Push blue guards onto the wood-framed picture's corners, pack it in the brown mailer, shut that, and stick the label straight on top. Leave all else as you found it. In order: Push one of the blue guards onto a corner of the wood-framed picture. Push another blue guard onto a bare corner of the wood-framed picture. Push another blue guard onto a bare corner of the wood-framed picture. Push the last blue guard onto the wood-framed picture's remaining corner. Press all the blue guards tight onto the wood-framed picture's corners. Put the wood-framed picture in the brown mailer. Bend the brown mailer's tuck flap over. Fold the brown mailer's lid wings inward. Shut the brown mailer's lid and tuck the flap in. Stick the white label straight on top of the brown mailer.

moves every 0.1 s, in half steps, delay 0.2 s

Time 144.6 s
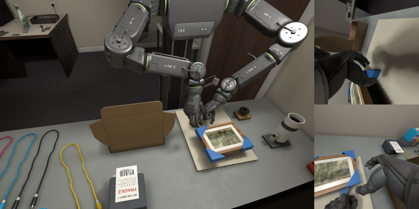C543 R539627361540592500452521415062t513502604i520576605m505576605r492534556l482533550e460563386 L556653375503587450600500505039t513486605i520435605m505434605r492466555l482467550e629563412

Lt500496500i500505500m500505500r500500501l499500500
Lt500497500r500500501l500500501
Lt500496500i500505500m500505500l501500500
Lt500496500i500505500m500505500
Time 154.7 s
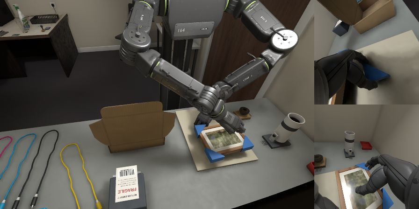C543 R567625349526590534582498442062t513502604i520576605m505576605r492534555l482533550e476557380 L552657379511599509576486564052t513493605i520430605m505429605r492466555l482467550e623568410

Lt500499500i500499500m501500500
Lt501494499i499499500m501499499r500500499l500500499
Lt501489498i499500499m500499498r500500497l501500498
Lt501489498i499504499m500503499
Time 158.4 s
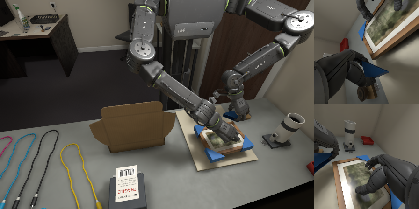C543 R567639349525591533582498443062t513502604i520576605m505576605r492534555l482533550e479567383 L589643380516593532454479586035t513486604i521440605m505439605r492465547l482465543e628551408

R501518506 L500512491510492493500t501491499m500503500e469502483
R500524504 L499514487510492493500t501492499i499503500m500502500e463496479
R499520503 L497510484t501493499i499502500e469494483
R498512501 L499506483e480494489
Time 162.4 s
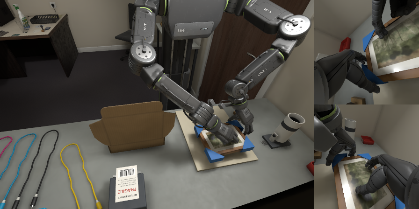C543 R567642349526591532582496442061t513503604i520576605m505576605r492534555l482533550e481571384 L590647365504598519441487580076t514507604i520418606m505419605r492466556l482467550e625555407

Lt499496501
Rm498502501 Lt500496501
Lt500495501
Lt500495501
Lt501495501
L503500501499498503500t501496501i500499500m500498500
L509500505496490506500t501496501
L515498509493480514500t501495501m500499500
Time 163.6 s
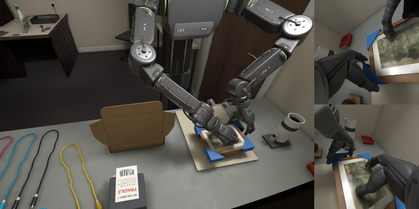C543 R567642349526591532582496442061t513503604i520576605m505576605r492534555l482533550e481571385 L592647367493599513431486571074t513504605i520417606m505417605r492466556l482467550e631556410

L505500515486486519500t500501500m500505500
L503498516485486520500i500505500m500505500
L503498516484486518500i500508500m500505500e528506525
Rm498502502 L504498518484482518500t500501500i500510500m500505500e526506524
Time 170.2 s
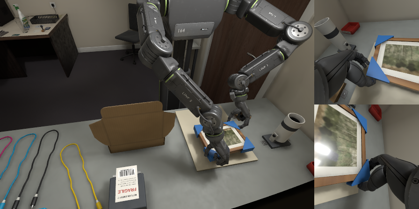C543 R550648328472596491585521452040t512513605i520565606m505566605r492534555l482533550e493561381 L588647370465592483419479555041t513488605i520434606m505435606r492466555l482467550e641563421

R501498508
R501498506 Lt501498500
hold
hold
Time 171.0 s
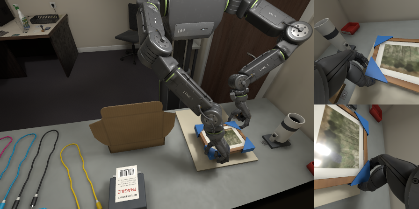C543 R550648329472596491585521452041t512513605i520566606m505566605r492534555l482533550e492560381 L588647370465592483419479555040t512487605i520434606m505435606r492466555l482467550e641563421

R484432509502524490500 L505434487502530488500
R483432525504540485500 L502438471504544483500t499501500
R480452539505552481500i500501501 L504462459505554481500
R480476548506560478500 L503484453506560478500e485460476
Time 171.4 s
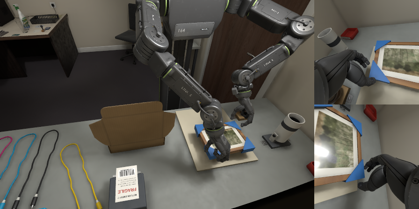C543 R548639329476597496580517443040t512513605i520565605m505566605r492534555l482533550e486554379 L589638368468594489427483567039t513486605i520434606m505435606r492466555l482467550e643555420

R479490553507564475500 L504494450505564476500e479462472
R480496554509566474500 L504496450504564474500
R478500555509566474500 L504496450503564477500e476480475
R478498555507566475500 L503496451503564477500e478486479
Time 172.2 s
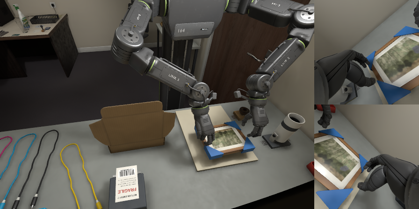C543 R542636347508599511520509403041t512513605i520566606m505566605r492534555l482533550e467557382 L592637351496599510490490599040t512487605i520434606m505435606r492466555l482467550e637546413

R478500555507566475500 L503500453502564475500e470508480
R479500557507566475500 L503498453502566475500e464506477
R480504559507566475500 L502500455503564477500e462508477
R481510552507562477500 L502506460504560479500
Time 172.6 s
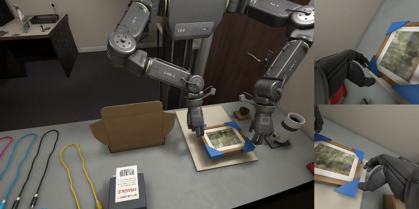C543 R539637357526596508483513402041t512513605i520566606m505566605r492534555l482533550e462563386 L593637343514598511526486595040t512487605i520434606m505435606r492466555l482467550e632547409

R484518544507552482500 L503516466503552481500
R490516528503534488500 L502514480501534487500
R496508515 L500508491
hold
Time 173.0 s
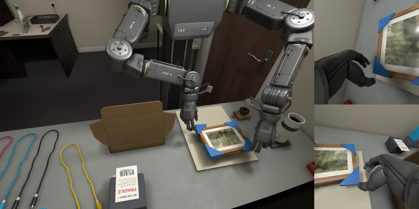C543 R536639364539592501454520413041t512513605i520566606m505566605r492534555l482533550e459570389 L594639336527596507552479583040t512487605i520434606m505435606r492466555l482467550e626550406

hold
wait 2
L500498504500502500500
hold
hold
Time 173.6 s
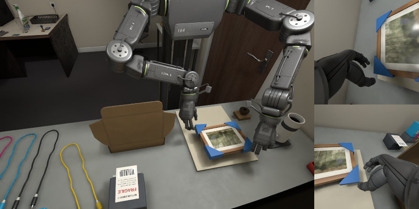C543 R536639365540592500453520414041t512513605i520566606m505566605r492534555l482533550e459570390 L594639336529596506554479582040t512487605i520434606m505435606r492466555l482467550e625550406

L500496504
hold
hold
hold
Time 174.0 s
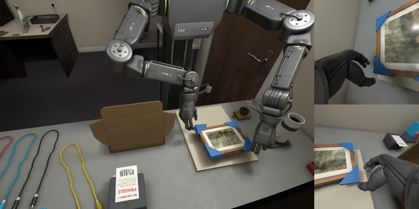C543 R536639365539592500453520414041t512513605i520566606m505566605r492534555l482533550e459570390 L594639336529596505555479581040t512487605i520434606m505435606r492466555l482467550e625550406

R507514506502504499500 L503516501500502500500
R513530510503508501500 L504532500500506500500
R513540510 L503544503
R510540502 L500542504
R508528492e517510499 L496528506
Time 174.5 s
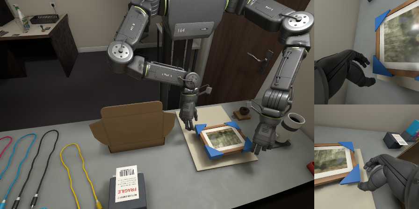C543 R538642365539592500451521416041t512513605i520566606m505566605r492534555l482533550e462573390 L594642335529596505556479580040t512487605i520434606m505435606r492466555l482467550e624554406

R509516485e517502495 L492514508
R510504483e517496493 L491504508
R511500480 L491502510
R512498482 L491500510
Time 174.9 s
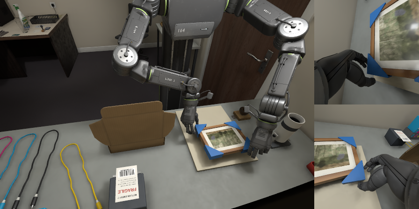C543 R539647364539592500450521416041t512513605i520566606m505566605r492534555l482533550e464575390 L594647336529596505557479580040t512487605i520434606m505435606r492466555l482467550e623556406

R513498484 L491498510
R511498486 L489498509
R511498491 L491498508
R509498496 L491498508
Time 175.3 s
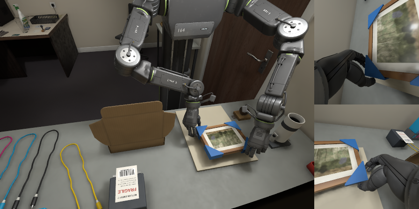C543 R541647360539592500450521416041t512513605i520566606m505566605r492534555l482533550e467574389 L592647337529596505557479580040t512487605i520434606m505435606r492466555l482467550e623556406

R506498498
R504498500 Lt501499500
R501498502t501497500i500502500m500502500 Lt502501500i500498500m500497500
R492498508t501495500i500504499m500504500 L506498498t502503500i500495500m500495500
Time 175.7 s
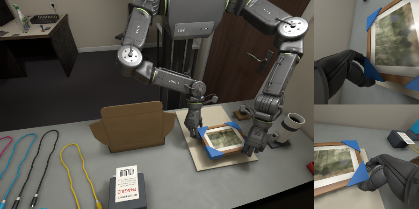C543 R543647359539592500450521416041t512513605i520566606m505566605r492534555l482533550e468574389 L591647338529596505557479580041t511488605i520434606m505435606r492466555l482467550e623556406

R484500513t501495500i500504499 L513496494t503504500
R484500513t500498500 L513496494
Ri500501500 L508498499t500501500i500500499
hold
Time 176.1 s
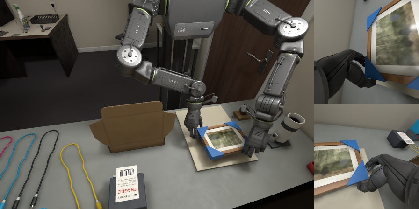C543 R541647360539592500450521416049t513509605i520570605m505569605r492534555l482533550e466575389 L593647337529596505557479580049t513491605i520430606m505431606r492466555l482467550e623556406

hold
hold
R498480501t500497500i500502500m500503500 L499482503t500502500i500497501m500497500e498484494
R500460500501502497500 L498460505500498500500e510472498
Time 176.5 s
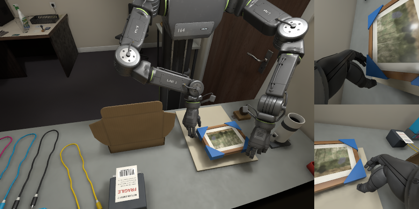C543 R541647361539592500450521416049t513509605i520570605m505570605r492534555l482533550e466575389 L593647336529596505557479580049t513492605i520430605m505430606r492466555l482467550e623556406

R505426496503506492500t500494500i500505500m500506500e485464487 L495426509502490504500t500505500i500494501m500494500e522448501
R511406491509512485500e485446480 L493408514504478509500i500496500e533440505
R522408481517520473500e489442479 L492414517506464519500e530446509
R531428471524528461500e490462487 L492440517509452525500t500502500
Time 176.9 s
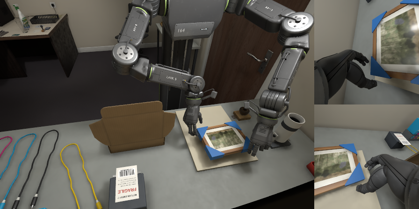C543 R541637360543590500448525418059t512504605i520575605m505575605r492534555l482533550e463569387 L593637337526596507553480582058t513496605i520425606m505425606r492466555l482467550e626548406

R539450465531534452500 L492466517513442529500
R541460463532538449500 L492480517513438529500
R539466464533538451500 L492486517514436531500
R536470467528534455500 L493488518514436531500
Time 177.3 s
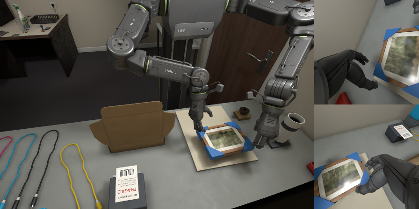C543 R548626354565576504444551435061t513503605i520576605m505576605r492534555l482533550e462565386 L591629340507598518528481594061t513497605i520424606m505424606r492466555l482467550e631544408

R528476475522526464500 L493490518514436531500e516502513
R520484485515518474500 L495490519513436529500e516502511
R510490493 L493490518511436530500e516496513
R504496498504504494500 L494490520512436532500
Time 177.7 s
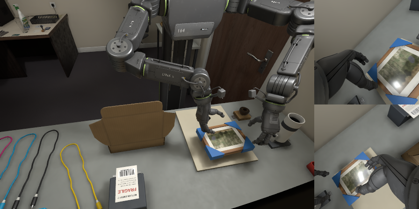C543 R554621349581559502448572454061t513503605i520576605m505576605r492534555l482533550e462567387 L589628343480595523494475597061t513497605i520424606m505424606r492466555l482467550e634544411

L492490521512436532500
L491490524514436531500
L491490524514436531500
L491490524514436531500
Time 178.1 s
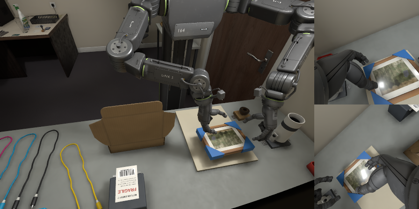C543 R555621348582557501449574456061t513503605i520576605m505576605r492534555l482533550e462568387 L586626346455588517464465586061t513497605i520424606m505424606r492466555l482467550e638544413

L489490524512436532500e518504516
L489490524514436531500
L489490524514436531500
L489490524514436531500
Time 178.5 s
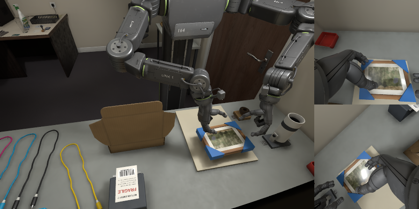C543 R555621348582557501449574456061t513503605i520576605m505576605r492534555l482533550e462568387 L584624349436576502443450565061t513497605i520424606m505424606r492466555l482467550e642545417

L487490525511438530500
L487490525510440528500
L488492523510448524500
L490492517509458520500e508506509
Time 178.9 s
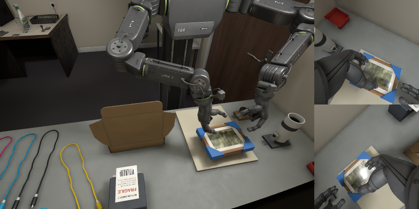C543 R555621348582557501449574456061t513503605i520576605m505576605r492534555l482533550e462568387 L582622352426564480434435537061t513497605i520424606m505424606r492466555l482467550e645548421

L492494512506470515500
L495496509505480511500
hold
hold
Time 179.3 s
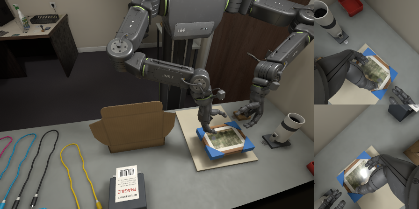C543 R555621348582557501449574456061t513503605i520576605m505576605r492534555l482533550e462568387 L581621354425558467435427520061t513497605i520424606m505424606r492466555l482467550e646549422

hold
hold
Lt514494501i500493498m500497500r500500501
Lt537472495i501481495m500487499r500502513l500501505
Lt547451481i502465484m499467495r497481540l497494525
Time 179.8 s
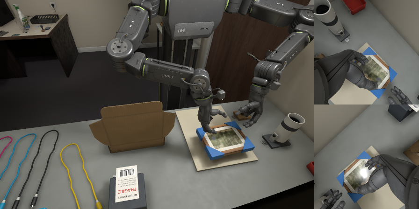C543 R555621348582557501449574456061t513503605i520576605m505576605r492534555l482533550e462568387 L581621354425557466435426518061t515497605i520423605m505423606r492466555l482467550e647549422

Lt532436466i502468483m499459488r494438541l489464537
Lt501438461i501475482m498466485r493412512l483437521
Lt488459472r496429489l486437498
Lt486480486m499491492l495463488
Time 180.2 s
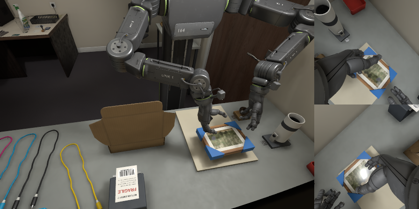C543 R555621348582557501449574456061t513503605i520576605m505576605r492534555l482533550e462568387 L581621354425557466435426518038t563434576i522386588m504382596r486413602l470438588e646549422

Lt493492494i500498497m500494493r500491491l500488491
Ri500501500 Lt495497499l501495495
Rt514506501i501508499m500503500r500500501 Lt497498500r500500499
Rt537528495i501520495m500514500r500500514l500499505 Lt498500501i500499499r500501500l500497497
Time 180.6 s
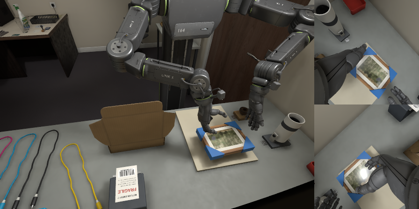C543 R555621348582557501449574456061t513503605i520576605m505576605r492534555l482533550e462568387 L581621354425557466435426518024t549413561i522380582m504373587r485380584l466400575e646549422

Rt547549481i502531487m500533495r497523541l497506525 Lr500501500
Rt533564466i501532483m499541488r494566539l489535537 Lm500500501r500497496
Rt501562461i501525482m499533485r494583515l481564520
Rt488541473m499518488r497565490l485560501 Lm500499500
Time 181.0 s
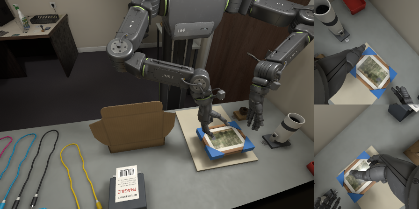C543 R555621348582557501449574456049t561545590i522606594m505607602r489553596l480538575e462568387 L581621354425557466435426518025t547413562i522379581m504371585r485383587l467397572e646549422

Ri501507493m499509492l496540485
Rt492507495m499506494r500508493l501515489
R499500503t495503499m500505495r499506494l501507494 L499500503m500501500
R500506504 L497506503
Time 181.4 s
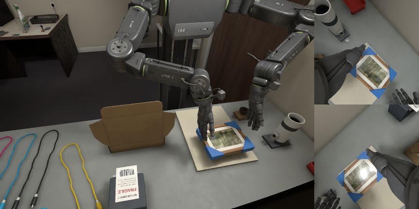C543 R555621348582557501449574456025t550586563i523621582m504626588r486617586l466600574e462568387 L581621354425557466435426518026t547413562i522379581m504370585r485381585l467397572e646549422

R502514504m500501499 L497514503
R504526505500502500500r500501499 L497526503
R506536504 L496534502500498500500
R506542504 L494542502
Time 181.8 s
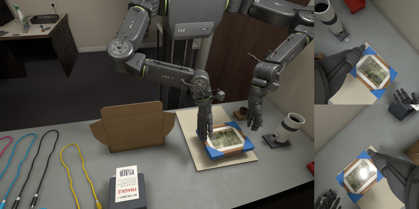C543 R555623349582557501449574456025t547587562i523621582m504629586r485622582l466604571e463569387 L580623354425557467435426518025t547413562i522379581m504372585r485381585l467397572e646550422

R506544504 L492542501
R509536505 L487536501
R512526508 L487526499
R511514506 L485514500r500501500
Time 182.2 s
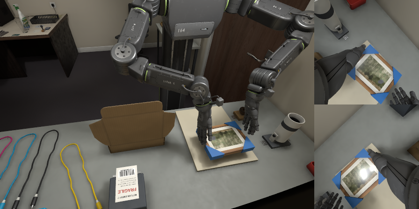C543 R557630349582557501449574457025t547587562i523621582m504629586r485622582l466604571e465573389 L579630354425557466435426518025t547413562i522379581m504371585r485381585l467397572e644555421

R511504504 L487504499r500498497e488498488
hold
Ri499498502l501498502 Lr499496495
R502500504i499498502
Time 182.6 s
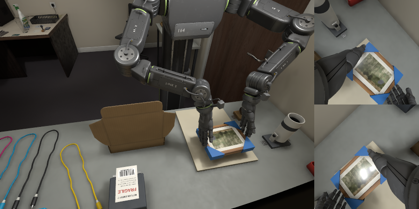C543 R559632350582557501449574456025t547587562i523621581m504629586r485622582l466604571e467574389 L577632354425557466435426518025t547413562i522379581m504371585r486381585l467397572e642556419

Lr499497496
Ri500501498l499500499 Lr500498496
Rl499501498 Lr500498496
Lr500498495
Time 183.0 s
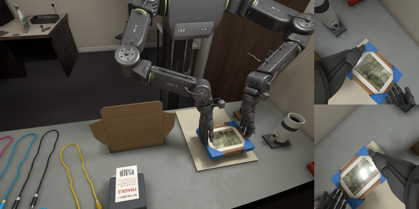C543 R559632350582557501449574456024t547587562i522619583m504629586r485622582l467602573e467574389 L577632354425557466435426518025t547413562i522379581m504371585r485379584l467397572e642555419

R501500502l499500500 L496500502
R505498502i500501499l499500500 L492500501r500499498
R508498503 L489498500r500500501
R511498504 L487498499r500502503
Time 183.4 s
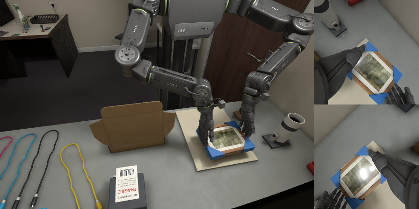C543 R559632350582557501449574456025t547587562i522620581m504629586r485622582l467603572e468574388 L577632354425557466435426518025t547413562i522379581m504371585r485378580l466397571e642556419

R511500504i500500501 L487498499m500499500r500501502
R511500504
Rr500498503 Lm500502502
Ri500498502m501497503r500497504l500500501 Lm500504504
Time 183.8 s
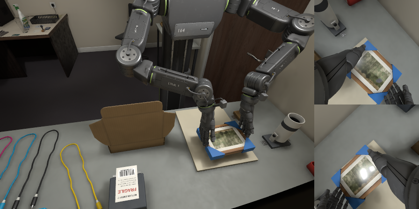C543 R561632350581558500448573457027t547587562i523622580m503631583r485624579l466604570e469574388 L575632353426558466435426517027t547413562i522379580m504368582r485376579l466396570e641556418

R506496504i500497503m501497504l500500501 L492496501i500501501m500504505
R507494506i500498502m501496505r500495505 L491494500m500503504r500503504l500502503
R507486506i500499500l500499501 L491486500i500501501
R507478506l501498502 L491478500m501504505r501504505
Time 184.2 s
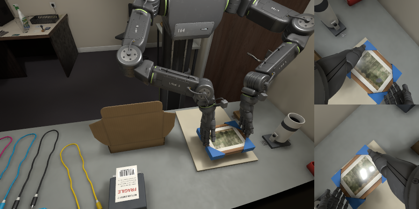C543 R561632350581558500447573457026t547587562i523621581m503631583r486624579l466604571e469574388 L575632353426558466434427517027t547413562i522380581m503368582r484375578l466395569e641556418

R506468504r500496505 L490470502m501505507r501506507l500501500
R504462505498500496500l501499501 L487464501499502503500m501506507l500499499
R498456505498502496500i500500501m501495506 L483458501499504503500m501507508r501507508l500499499
R492454506498506496500r500494507 L478454499499506503500m501507508r501508508
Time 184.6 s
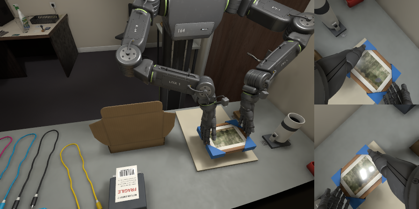C543 R561628350581558500447573457026t547587562i523620581m503631583r485624579l466604570e469573388 L575628353426558466434427517027t547413562i522380582m503367581r485375577l466397572e641554418

R490458507i500501500m502494507 L475458498499508503500m501508509r501508509
R494466507500504496500r500493508l501498503 L477466497m501509510
R498478505m502494507r500493508 L480478500r501510511l501502502
R504488505i500500499m502493507r500492508l501497503 Lm501510510l500501500
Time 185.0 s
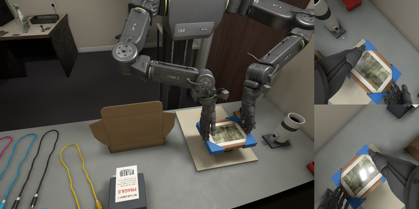C543 R558622350581559497446573458027t547587562i523621581m503631583r485624579l466604570e466571387 L572622353426559468434427519026t547413562i522380582m504368582r485376578l466396571e641551417

Ri500501499m502493508l500499501 Lm501510511l500500499
Ri500500499m502492508r500492509 L492496501498502505500m501510511r501509510
Ri500499501m502491509l501497503 Ll500499499
Rm502490510 Li500499499m501511511r501510510
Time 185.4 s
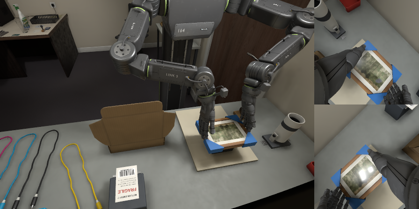C543 R558621350581559497445573459027t547587562i523622580m503631583r485624579l466604570e465570387 L572620353426559469434427520026t547413562i522380582m504369583r485376579l467397571e641550417

Rr500491509 Lr501511511
Rl501497503 Lr501512512
Rr500491509 Lm501512512l500500501
Rm503491510r500491509l501497504
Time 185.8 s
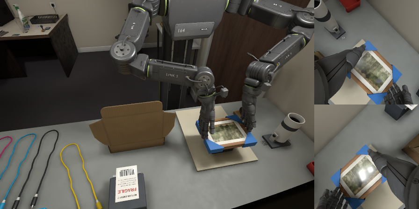C543 R557621350581559497445573459025t547587562i523620582m503630584r485623580l466603571e465570387 L572620353425559469434427520026t547413562i522379581m504370584r485377580l467397571e641550417

Rm503490510r500490510 Lr501512512 B495496500
Lm500512512l500502501 B485489500
Ri499501499 Lr501512512l500500499 B472480500
Rm503490510 Lm500513512 B462472501
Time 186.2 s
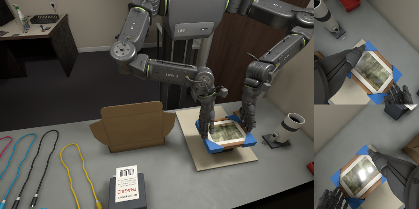C543 R556621351580560497445572459025t547587562i523620582m503630585r485622581l466603572e463570389 L571621354425559469434427519026t547413562i522379581m504370584r485377580l467397572e639550420

Lr501513512l500499499 B455467501
Rm503490510 B452465500
L485498500r501513512 B453466500
Rm503489511r501490510l501498502 B458469501
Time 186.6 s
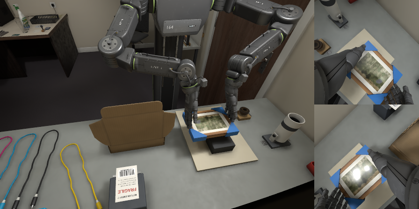C543 R539620368580559496445572458026t547587562i522621581m504630585r485622581l466603572e446570404 L554620371426559469434428520025t547413562i522379581m504371586r485378582l467397571e624550435

Ri500499500 B467476501
B478484500
Rr500489511 B490492500
Ri500499501 B498492500
